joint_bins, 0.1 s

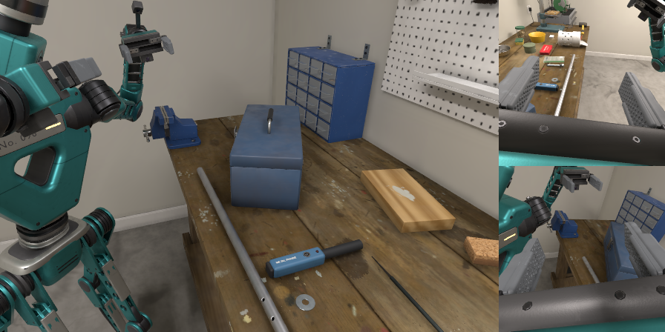R joints 65 26 -16 106 -48 80 -46, 325 -61 421, -37 92 -7, 84 37 39, 94. L joints 132 130 -59 140 -32 64 -15, 199 286 402, 77 -64 -7, -64 -76 -13, 94. Torso joints 205. Camera 787 -392 549, -37 80 -48, 91 42 0

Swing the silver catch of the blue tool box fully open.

128 128 128 128 128 128 128 255 128 128 128 128 128 128 128 146 128
